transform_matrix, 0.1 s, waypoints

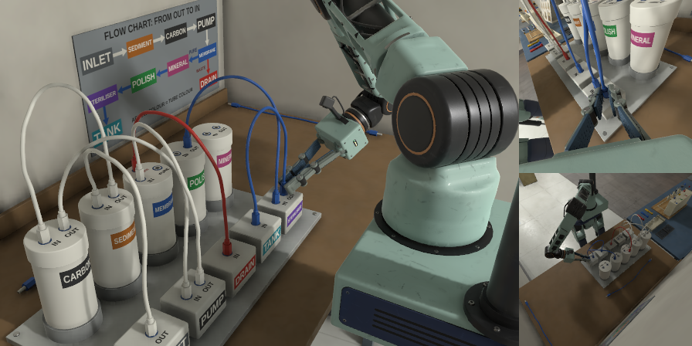R 363 -263 84, 42 73 -54, 87 -49 2, 14. Base. Camera -51 606 626, 43 -77 -48, -87 -50 1
matrix: 0.252 0.870 0.424 0.363 0.472 -0.493 0.730 -0.263 0.845 0.016 -0.535 0.084; gripper: 0.014
base: 0.000 0.000 0.000

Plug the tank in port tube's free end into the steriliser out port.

matrix: 0.248 0.870 0.427 0.363 0.469 -0.493 0.732 -0.262 0.847 0.019 -0.531 0.084; gripper: 0.026
